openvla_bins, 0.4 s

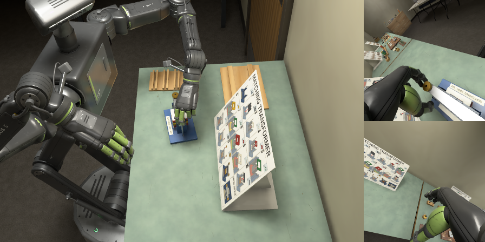R -180 65 919, 6 64 77, 98 10 -17, 96, tips 15 -12 123, 21 106 124, 4 106 125, -13 107 122, -28 104 102. L 9 -20 1465, 6 64 76, 33 -73 59, 46, tips 15 -18 124, 24 -81 126, 6 -76 126, -10 -40 66, -21 -39 60. Base. Camera 1234, -6 -64 -77

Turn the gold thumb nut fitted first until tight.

127 128 128 128 128 128 255 128 128 128 128 128 128 128 128 128 128 128 128 128 128 128 117 111 143 128 128 128 90 128 128 128 128 129 127 128 129 127 128 128 128 128 128 128 128 128 128
